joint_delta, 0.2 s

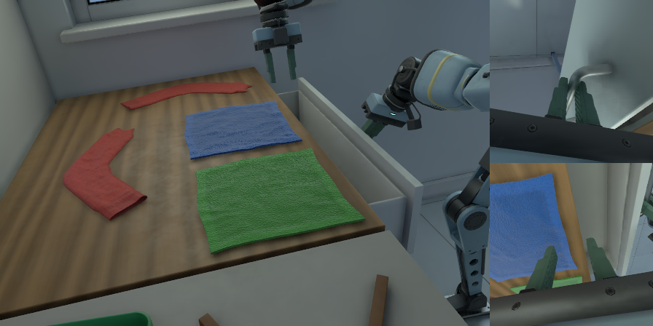R joints 79 43 -64 79 85 -82 -60, 549 -260 897, 0 31 -95, -100 0 0, 42. L joints 60 -8 -98 75 16 -61 7, 352 -193 717, 41 -34 -85, 90 1 43, 12. Torso joints 474. Base. Camera 806 671 1225, -12 -85 -51, -97 20 -10

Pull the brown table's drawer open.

R501501500502500499501500 L476502471549469458538497 B500500500
